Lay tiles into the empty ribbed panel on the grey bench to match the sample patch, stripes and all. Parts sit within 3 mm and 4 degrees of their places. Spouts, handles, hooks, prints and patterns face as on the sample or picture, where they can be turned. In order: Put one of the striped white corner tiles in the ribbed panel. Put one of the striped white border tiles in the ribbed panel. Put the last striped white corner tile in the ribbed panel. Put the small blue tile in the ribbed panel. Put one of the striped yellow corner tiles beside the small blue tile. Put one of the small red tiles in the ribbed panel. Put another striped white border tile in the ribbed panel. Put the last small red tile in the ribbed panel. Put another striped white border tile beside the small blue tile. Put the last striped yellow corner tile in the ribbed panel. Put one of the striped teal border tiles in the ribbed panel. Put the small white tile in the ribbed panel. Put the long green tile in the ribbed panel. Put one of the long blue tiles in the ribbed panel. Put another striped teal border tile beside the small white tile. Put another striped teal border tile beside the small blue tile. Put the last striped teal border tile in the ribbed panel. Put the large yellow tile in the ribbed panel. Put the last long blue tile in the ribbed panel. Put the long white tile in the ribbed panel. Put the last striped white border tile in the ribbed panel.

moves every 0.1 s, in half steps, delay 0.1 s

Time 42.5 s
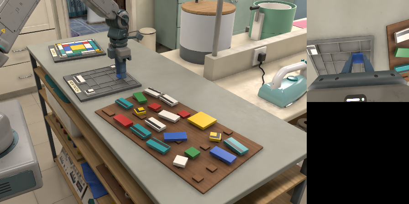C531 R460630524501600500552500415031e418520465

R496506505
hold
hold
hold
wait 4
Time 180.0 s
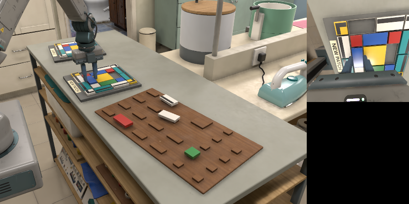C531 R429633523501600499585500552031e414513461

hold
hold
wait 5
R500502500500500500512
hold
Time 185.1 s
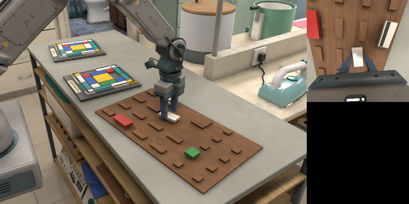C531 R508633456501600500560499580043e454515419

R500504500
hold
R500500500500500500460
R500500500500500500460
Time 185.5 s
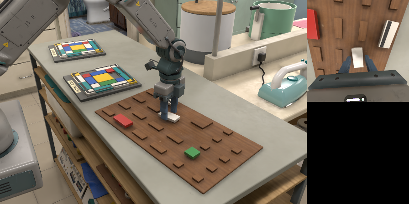C531 R508633456501600500560499580043e454515419

R500500500500500500468
hold
R500498500
R500486500
R499474502
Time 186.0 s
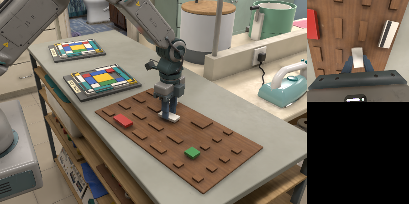C531 R508632456500600500560499580031e454515419

R490468512500502500500
R480472528500504500500
R467476548499506502500
R456482565499508502500
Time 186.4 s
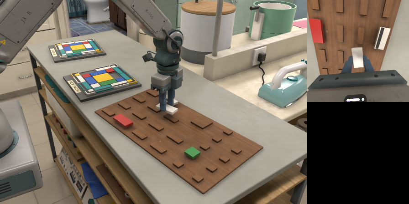C531 R505627460501600500561499579031e451512419

R447486578498510499500
R441490583500512500500
R438492586500512500500
R438496586500512500500
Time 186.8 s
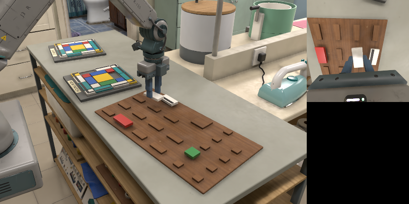C531 R491624480500600500568500573031e444510431

R438498586500512500500
R440500588502512501500e469508555
R440500588502512501500e468510556
R440500588501512498500e470512553
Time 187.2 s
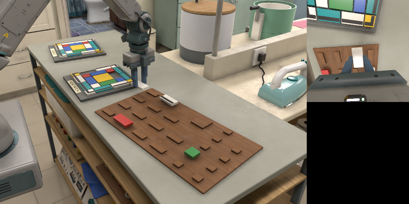C531 R480624497500600500574500567031e439511440

R440502585501512498500
R438504586500512500500
R440506588500512500500
R441510586500512500500
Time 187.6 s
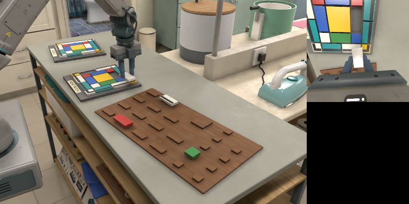C531 R467624516501600500580500560031e433515451

R446512577502512501500
R453514565502510501500
R464516551500506500500
R476516537500504500500
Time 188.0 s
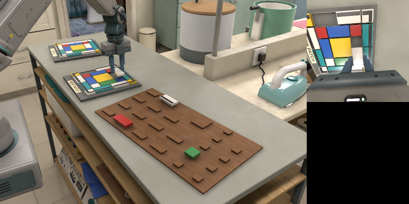C531 R456627532500600500584500554031e427521462

R484514523500504500500
R491512511
R496506505
hold
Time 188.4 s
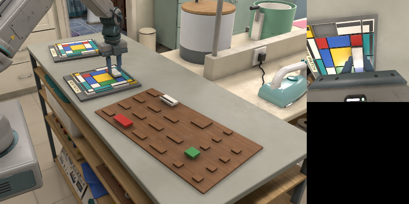C531 R452630536500600500585500552031e425525466

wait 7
R500504500502500501500
R500508500503500503500
R501510498
R501510498
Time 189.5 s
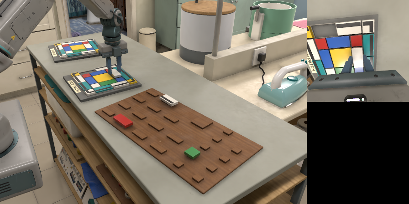C531 R452631537499600501585500552031e426526466

R500508500
R500506500
hold
hold
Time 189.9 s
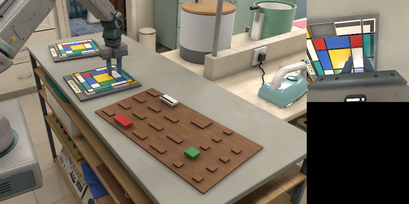C531 R452633537499600501585500552031e427527467

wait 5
R500502500500500500512
hold
hold
hold
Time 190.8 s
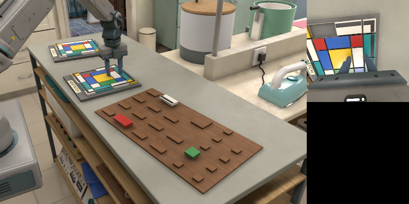C531 R452633536499600501585500552043e426527467

R503494500
R503482500
R507474495
R517472483
R535476466500498500500
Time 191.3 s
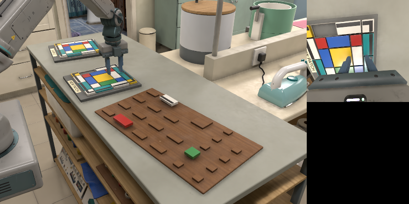C531 R453629536499600501585500552043e427524464

R553480450500496500500
R566486437500496500500
R575490429500496500500
R580494426500494500500
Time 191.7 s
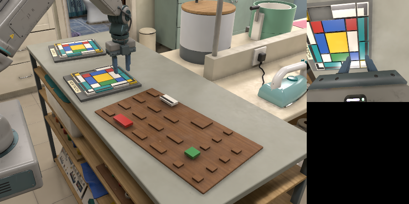C531 R465626524499600501584500554043e433519456

R581494424500494500500
R580498423498496499500
R580500423498496499500
R581502424498494499500
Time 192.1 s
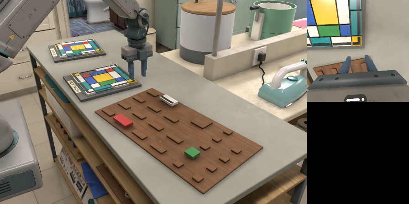C531 R481625509500600501582500557043e439518448

R583504423498494499500
R576506428500496500500
R567506436500496500500
R554508449498496499500
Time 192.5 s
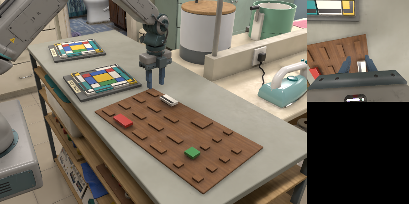C531 R498626493500600501580500560043e448518439

R541508461
R528508474500498500500
R517506485
R508504493
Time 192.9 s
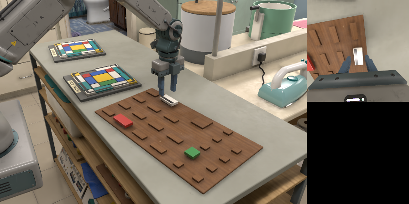C531 R508627483500600500578500562043e453521434

R501502498
hold
hold
hold
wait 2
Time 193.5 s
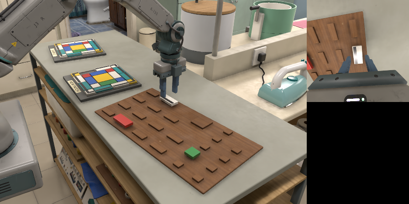C531 R508628483500600500578500562043e453521434

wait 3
R500510500
R500522500e501510511
R500524500
R500518500
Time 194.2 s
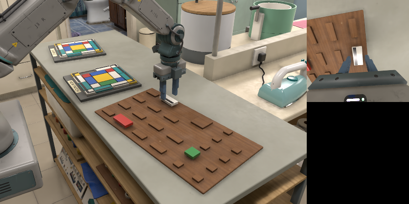C531 R508631483500600500578500562043e453522435

R500512497
R500508500
R500504500
R500502500500500500460
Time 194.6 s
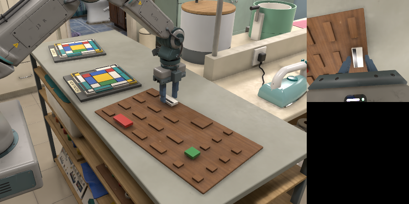C531 R508633483500600500578500562043e454523436

R498500499500500500460
R500500500500500500468
hold
R500498500
R500486500
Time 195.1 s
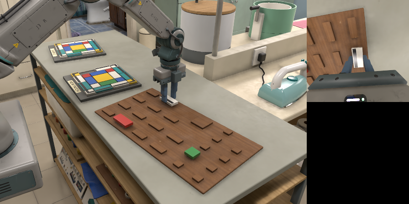C531 R508633483500600500578500562031e454524436

R497474500
R485468509500508500500
R470470522500518500500
R449476538498528499500
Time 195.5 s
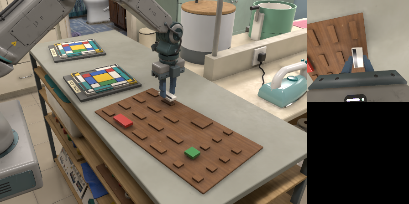C531 R505628485500600500582500557031e450520437

R430480549498538499500
R415486558500546500500
R409488563500552500500
R403494566500554500500
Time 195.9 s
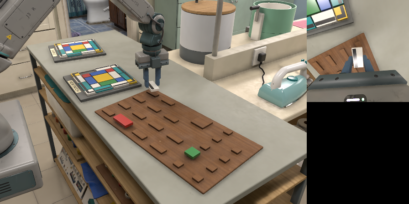C531 R488624497501600500596499527031e439515445

R402496568500554500500
R405498564500554500500
R406498566500554500500
R405500567500554500500
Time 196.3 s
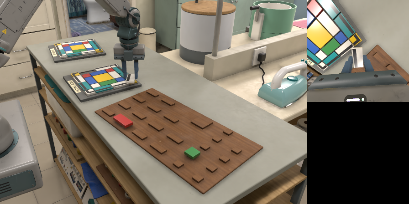C531 R467624512501600500599499487031e426513454

R405500567500552500500
R406500566502554501500
R406502566502554501500
R405508564500554500500
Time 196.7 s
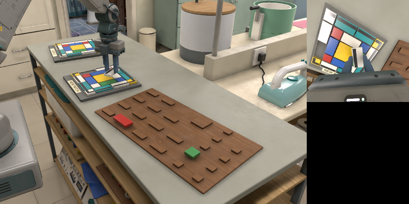C531 R446624527500600500586500449031e413514463

R407510564500552500500
R417512559501548498500
R427514549501542498500
R443516539502532501500
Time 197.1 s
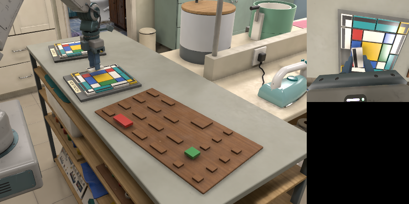C531 R430626539501600500565499424031e403518469

R459516529502522501500
R476514517502514501500
R487512510500508500500
R495506503
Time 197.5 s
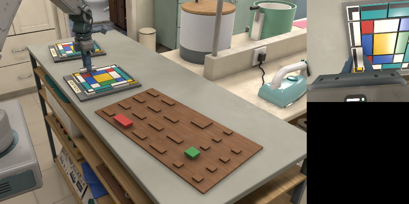C531 R422630544501600501553500415031e397523474

hold
hold
hold
hold
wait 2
